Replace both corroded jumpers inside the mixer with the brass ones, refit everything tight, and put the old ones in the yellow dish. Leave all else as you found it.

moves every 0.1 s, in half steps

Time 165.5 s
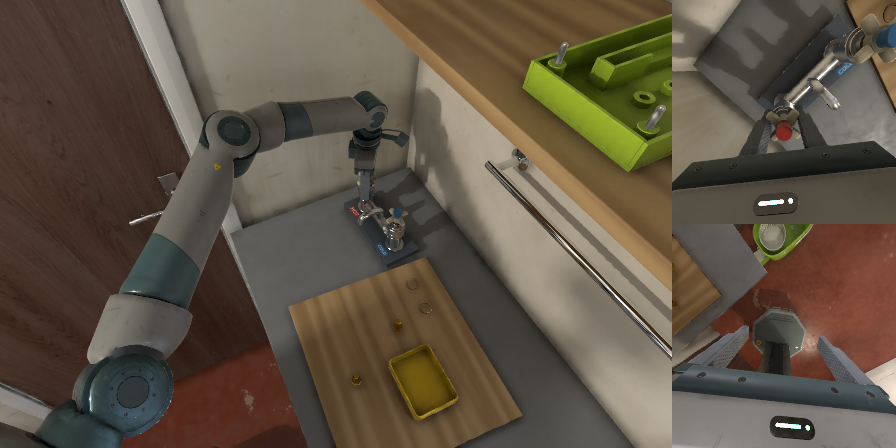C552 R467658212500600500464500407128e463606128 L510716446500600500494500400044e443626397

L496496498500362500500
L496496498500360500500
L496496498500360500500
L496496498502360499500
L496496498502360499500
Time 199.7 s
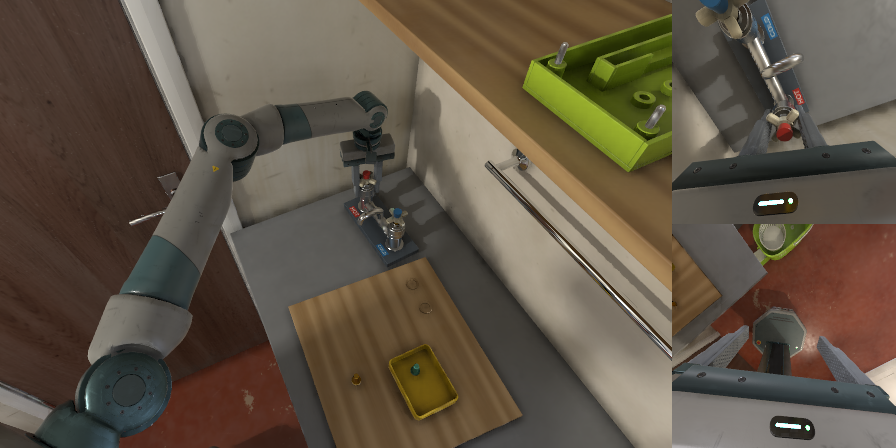C552 R467658212500600500464500407128e463606128 L510716446500600500401500489044e442629397

L497498499500606500500
L497498499500578500500
L497498499500546500500
hold
hold
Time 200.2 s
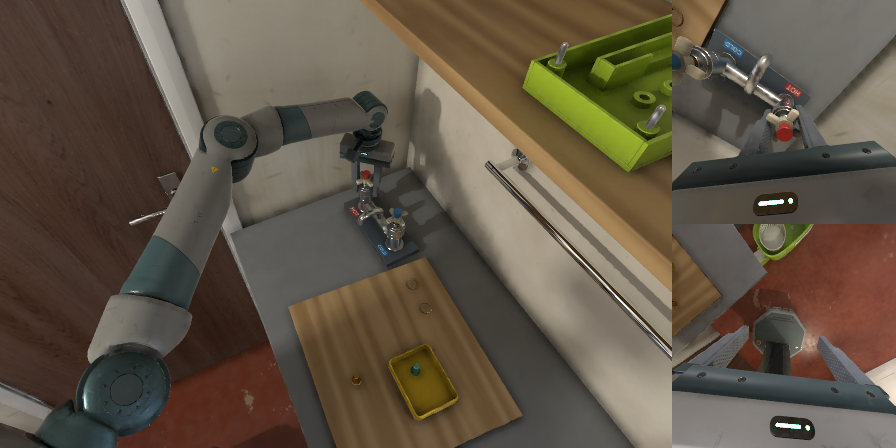C552 R467658212500600500464500407128e463606128 L510716446500600500406500533044e442630398

hold
hold
L497498499500500500523
hold
L497498499
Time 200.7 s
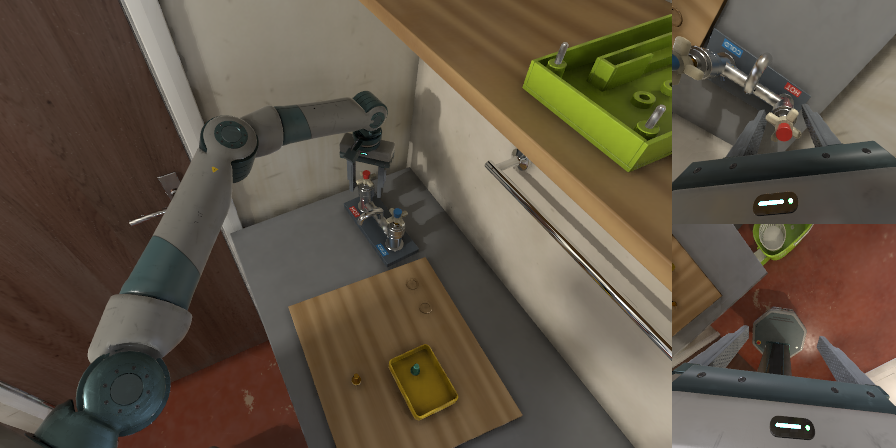C552 R467658212500600500464500407128e463606128 L510716446500600500406500534067e442630398

hold
L496498498500494500500
L496498498502454499500
L497498499502410499500
L497496499500378500500
L499496498499366498500
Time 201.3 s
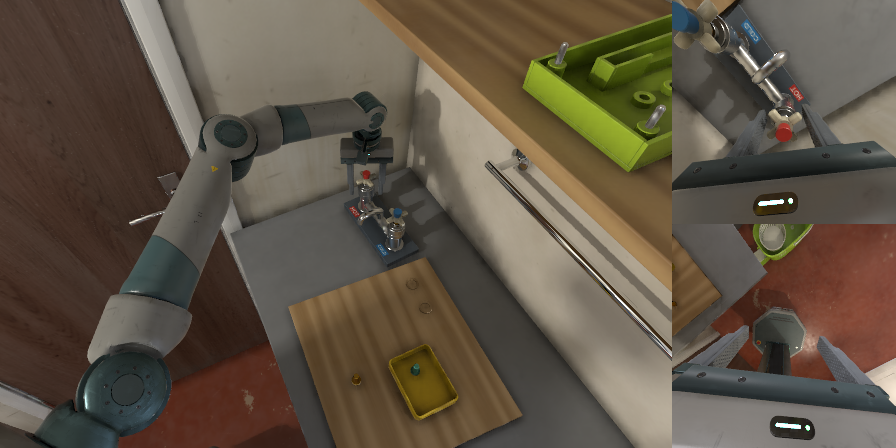C552 R467658212500600500464500407128e463606128 L510716446500600500400500493067e442629397

L498496497500362500500
L496496498500362500500
L496498498500360500500
L499498498500360500500
L499498498500360500500
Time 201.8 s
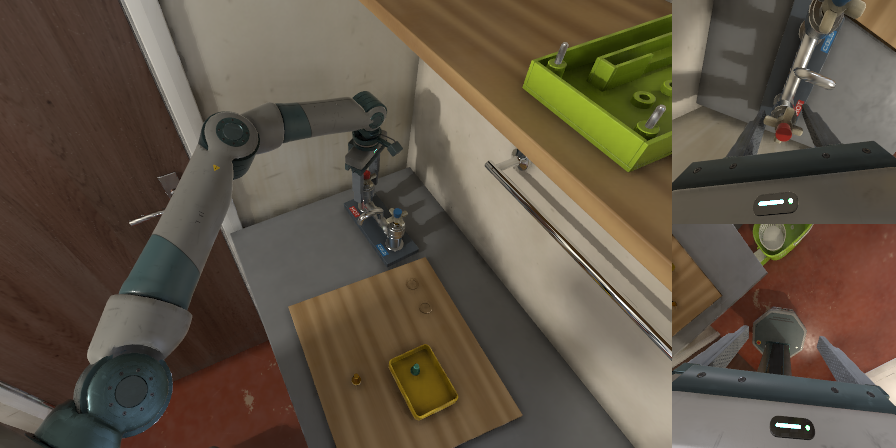C552 R467658212500600500464500407128e463606128 L510716446500600500455500411067e443627397

L499496498500362500500e516490495
L497496499500362500500
L496496498500362500500
L497498499500360500500
L498498497500360500500
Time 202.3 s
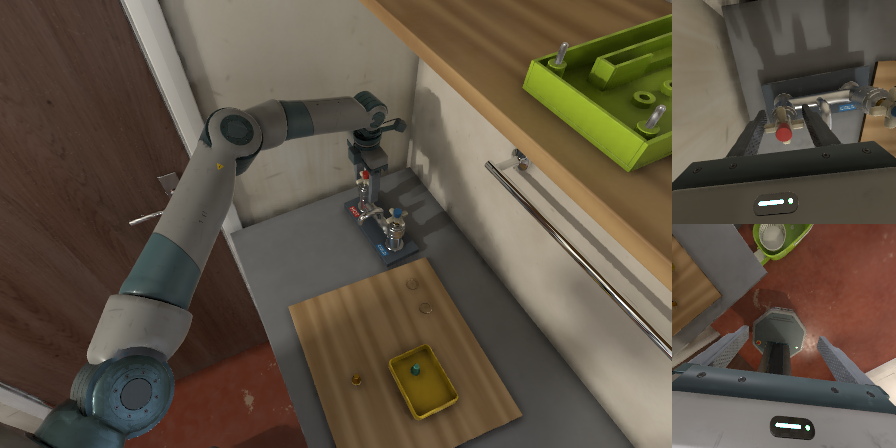C552 R467658212500600500464500407128e463606128 L510716446500600500553500415067e445624396

L497498499500360500500
L499496498500362500500
L497496499502362499500
L497496499502362499500
L496498498500360500500
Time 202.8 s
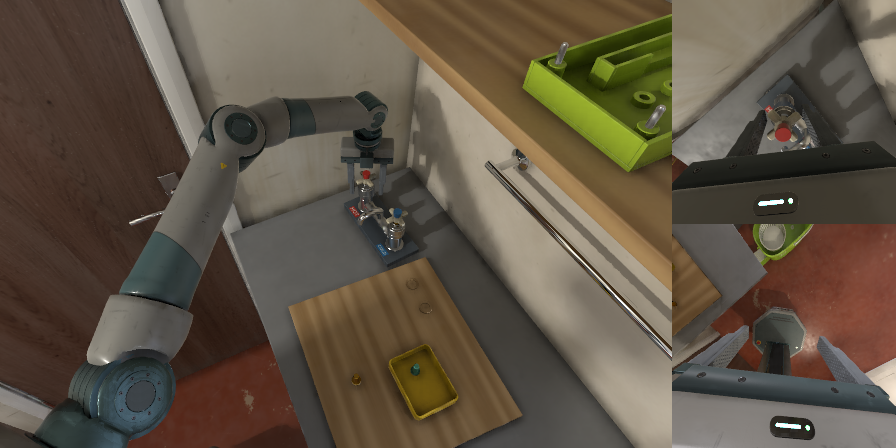C552 R467658212500600500464500407128e463606128 L510716446500600500600500502067e446622395

L496496498499360498500e519486493
L499496498499360498500
L497496499502366499500
L497498499500390500500
L497498499500418500500
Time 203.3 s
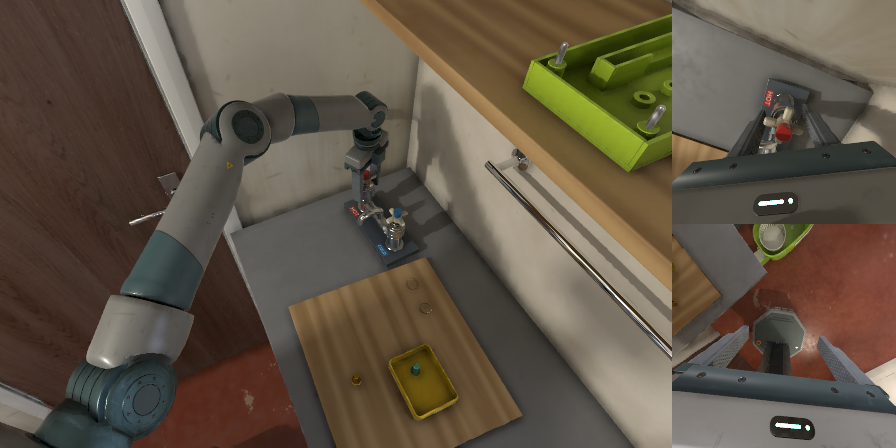C552 R467658212500600500464500407128e463606128 L510716446500600500553500585067e449618394

L498498497500452500500
hold
hold
L497496499500500500460
L497496499500500500460
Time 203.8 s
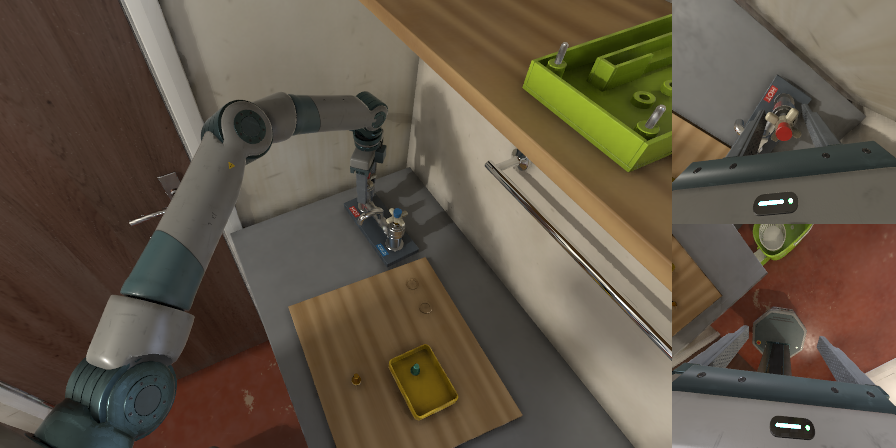C552 R467658212500600500464500407128e463606128 L510716446500600500534500594062e450618393

L497498499500500500460
L496498498500500500490
L497498499500508500490
L497498499500546500490
L497498499500590500500
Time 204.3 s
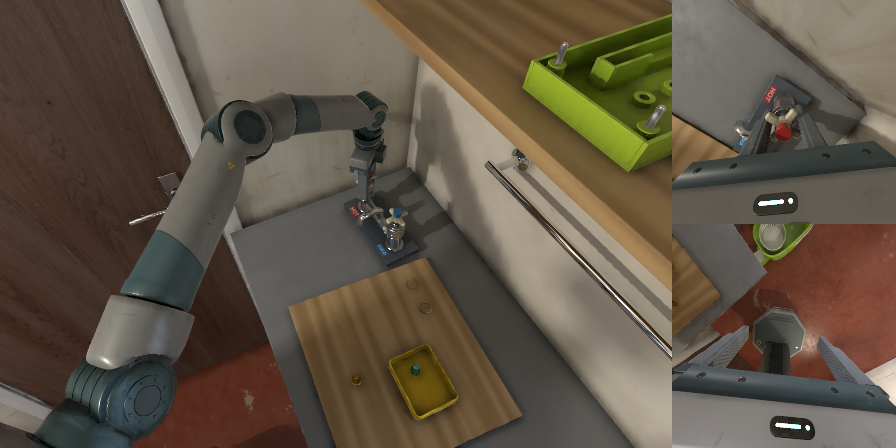C552 R467658212500600500464500407128e463606128 L510716446500600500541500591044e449618394

L497498499499622498500
L497498499499634498500
L497498499500638500500
L497498499500640500500
L497498499499640498500
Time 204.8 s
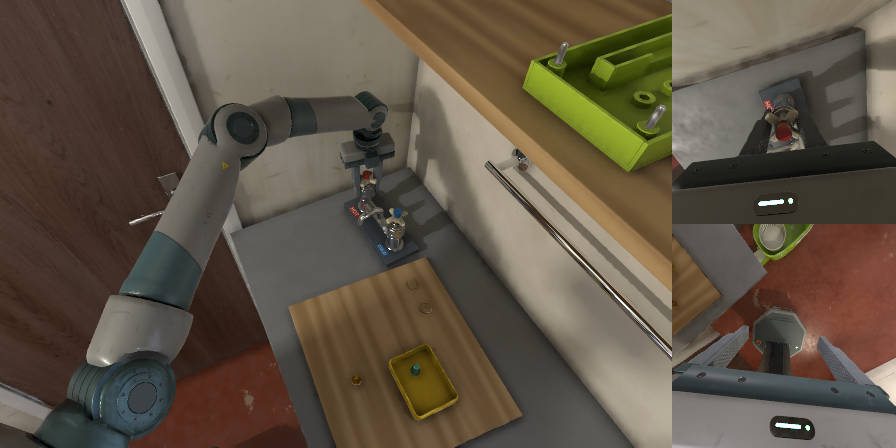C552 R467658212500600500464500407128e463606128 L510716446500600500598500519044e447621395

L497498499500640500500
L497498499500638500500
L497498499500638500500
L497498499500640500500
L497498499500640500500
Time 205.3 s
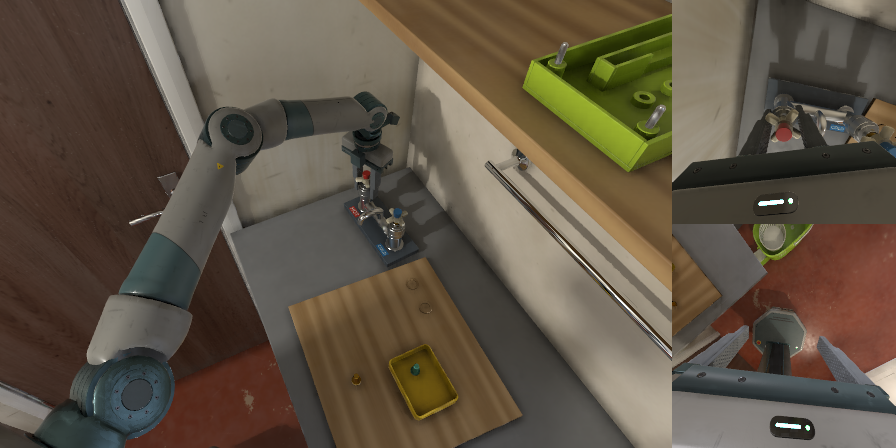C552 R467658212500600500464500407128e463606128 L510716446500600500567500426044e444624396

L497498499500640500500
L497498499500640500500
L497498499500640500500
L497498499500638500500
L497498499500638500500
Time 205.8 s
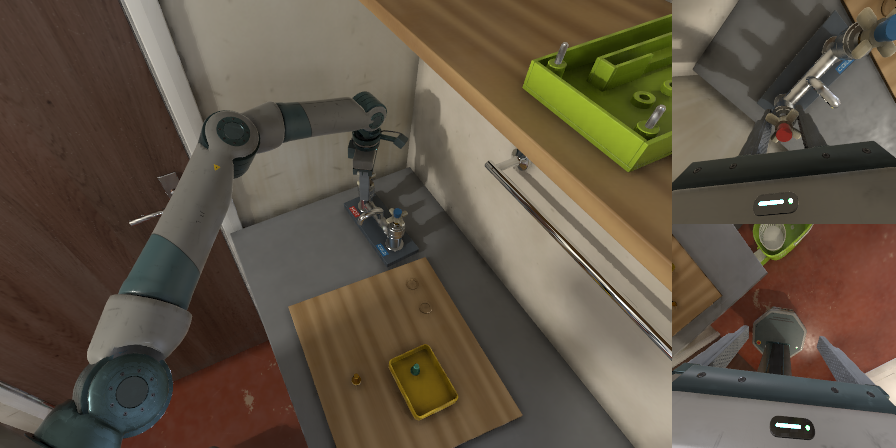C552 R467658212500600500464500407128e463606128 L510716446500600500470500405044e443627397

L497498499500640500500
L496498498500640500500
L496498498500640500500
L496498498500640500500
L496498498500634500500
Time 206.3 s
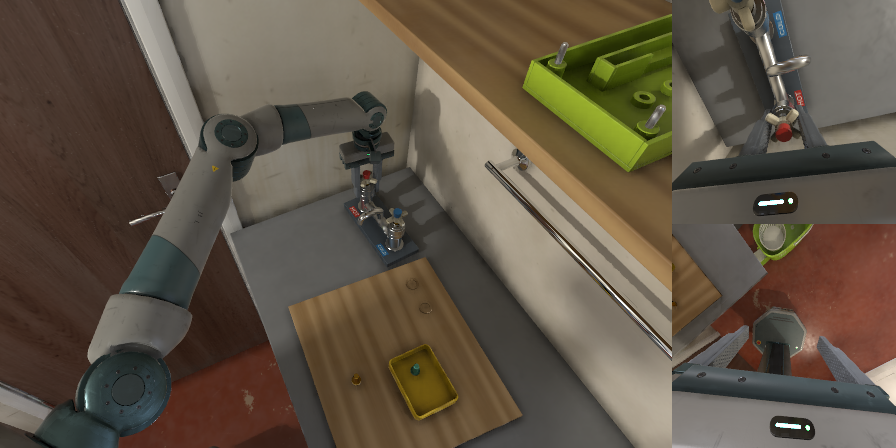C552 R467658212500600500464500407128e463606128 L510716446500600500403500477044e442629398

L496498498500612500500
L496498498500582500500
L496498498500548500500
hold
hold
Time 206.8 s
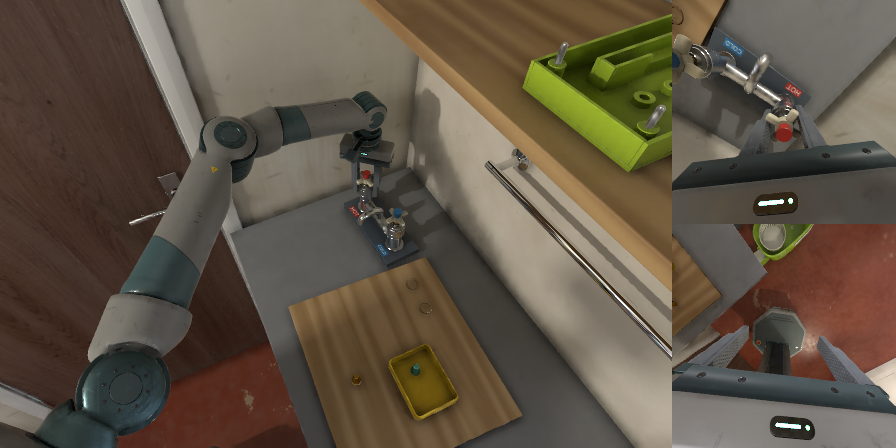C552 R467658212500600500464500407128e463606128 L510716446500600500406500533044e441630398

hold
hold
L496498498500500500523
hold
hold
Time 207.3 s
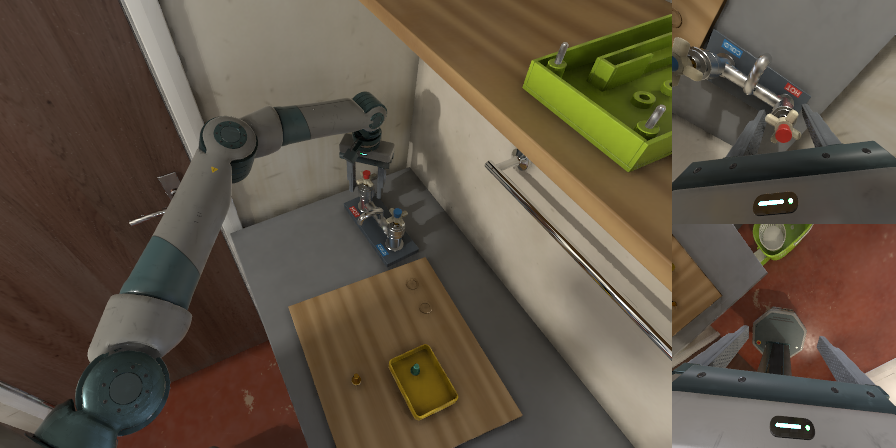C552 R467658212500600500464500407128e463606128 L510716446500600500406500534067e441630398

hold
L499498498500492500500
L499498498500454500500
L497498499500410500500
L497496499500378500500
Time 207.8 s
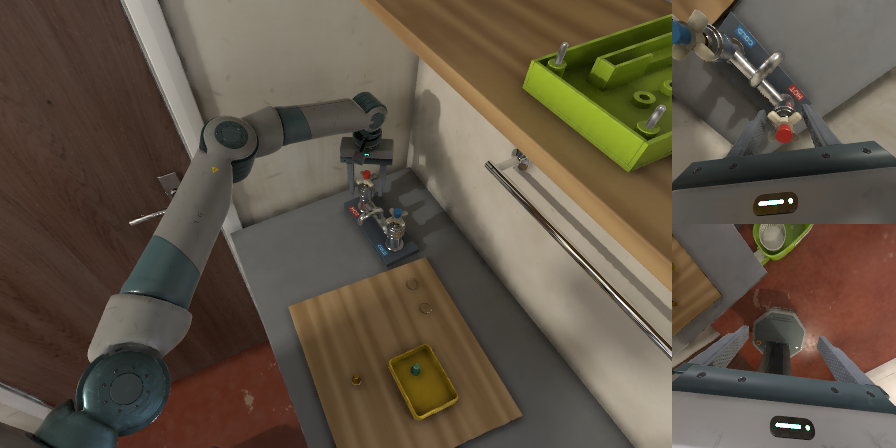C552 R467658212500600500464500407128e463606128 L510717446500600500400500503067e442630398

L497496499500366500500
L497496499500362500500e510486494
L497496499500360500500
L497496499500360500500
L498498497500360500500
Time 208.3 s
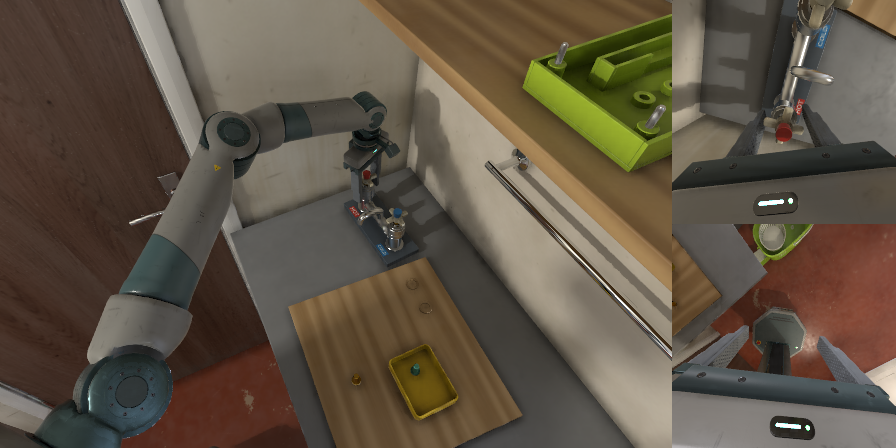C552 R467658212500600500464500407128e463606128 L510716446500600500446500416067e443627397

L498498497500362500500
L498498497500362500500
L499496498500362500500
L497496499500360500500
L497496499500360500500
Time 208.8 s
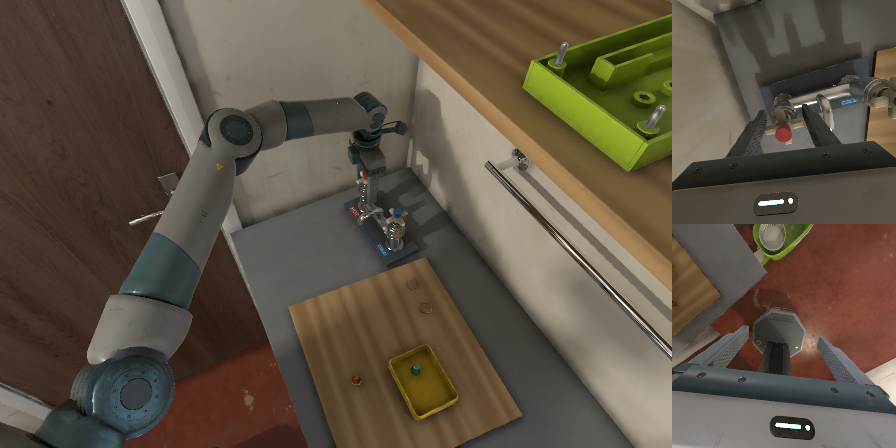C552 R467658212500600500464500407128e463606128 L510716446500600500544500410067e444625396

L496498498500360500500
L496498498500362500500
L497498499500362500500
L499496498499362498500
L499496498499360498500
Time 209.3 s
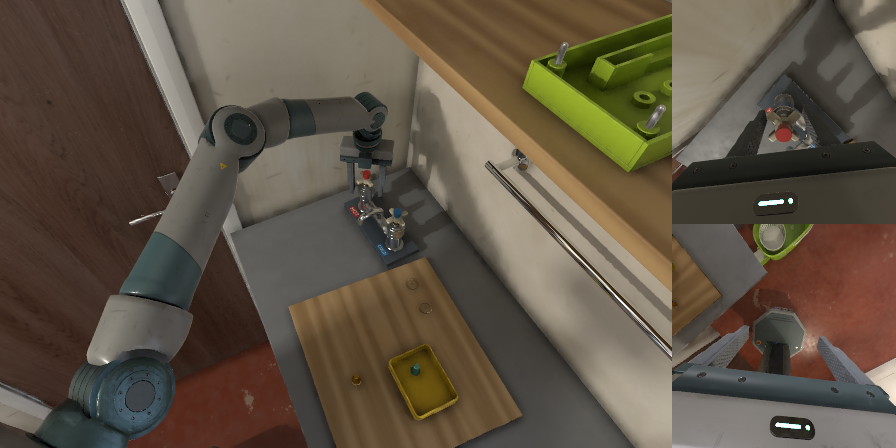C552 R467658212500600500464500407128e463606128 L510717446500600500600500492067e446623396

L496496498500360500500
L497496499500360500500
L497498499500362500500
L497498499500366500500e521490492
L497498499500388500500
